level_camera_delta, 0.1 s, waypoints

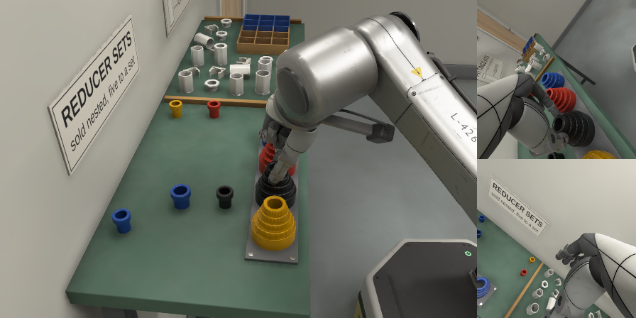R 88 154 784, 0 100 0, -100 0 2, 104, tips 9 -10 133, 25 112 135, 7 113 135, -11 113 131. L 55 399 503, -27 96 3, -13 -1 -99, 16, tips 15 -29 134, 17 -75 135, 7 -49 67, -11 -46 60. Camera 469, 0 61 79, 100 0 0

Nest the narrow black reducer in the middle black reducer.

R500500500500500500500 L500501500500500500505t499503500i500497500m500500500r500500500
